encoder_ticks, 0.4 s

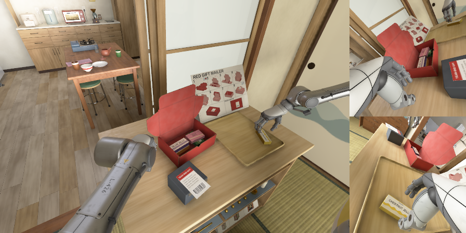R joints 42 87 -70 125 84 -28 -17, 496 -334 66, 0 0 -100, 49 87 0, 62, tips 12 12 134, 25 90 136, 7 90 135, -11 43 71. L joints 39 81 -51 119 85 -32 -7, 594 312 153, 11 -13 -98, -64 75 -18, 30, tips 15 -28 134, 25 -74 136, 6 -73 135, -11 -44 71. Torso joints 705. Base. Camera 195 460 667, 67 -44 -60, -54 -84 1
2521,3034,1256,3466,3004,1727,1855,62,12,12,134,25,90,136,7,90,135,-11,43,71,2494,2975,1466,3399,3020,1681,1968,30,15,-28,134,25,-74,136,6,-73,135,-11,-44,71,705,0,0,2048

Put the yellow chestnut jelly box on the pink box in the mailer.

2508,3019,1250,3452,2986,1736,1855,58,13,16,134,25,88,136,7,86,135,-11,43,71,2494,2974,1466,3398,3020,1680,1968,30,15,-27,134,25,-74,135,6,-73,135,-11,-44,70,705,0,0,2048
